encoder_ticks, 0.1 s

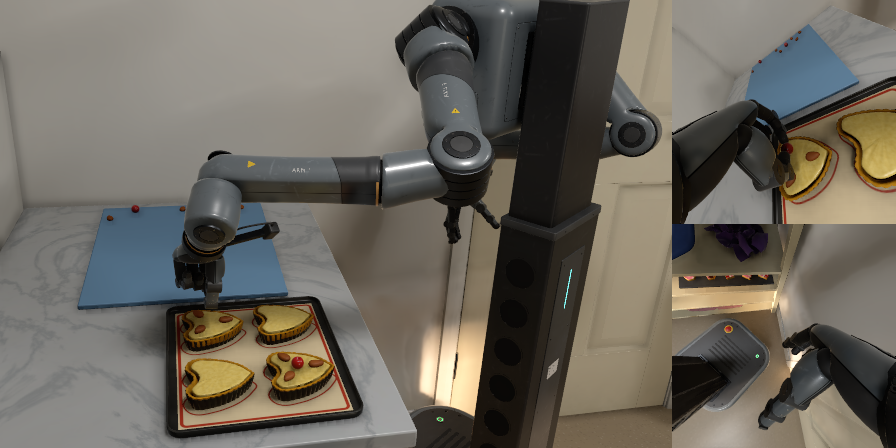R joints -55 11 -25 135 1 -75 1, 151 -183 782, -54 4 -84, 83 20 -52, 96, tips 17 -13 122, 29 106 123, 6 107 125, -18 107 121. L joints -49 40 46 101 95 -70 -65, 181 618 884, 0 0 -100, -94 35 0, 3, tips 17 -30 108, 25 -57 109, 6 -43 70, -13 -41 61. Torso joints 728. Base. Camera -615 1225 1432, 60 -70 -38, -75 -66 4
1424,2172,1762,3588,2061,1190,2059,96,17,-13,122,29,106,123,6,107,125,-18,107,121,1487,2498,2572,3199,3123,1254,1305,3,17,-30,108,25,-57,109,6,-43,70,-13,-41,61,728,0,0,2048

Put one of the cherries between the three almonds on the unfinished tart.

1424,2172,1762,3588,2061,1190,2059,96,17,-13,122,29,106,124,6,107,125,-18,107,121,1494,2499,2571,3176,3125,1251,1289,0,18,-32,107,25,-55,108,6,-43,70,-13,-42,61,729,0,0,2048
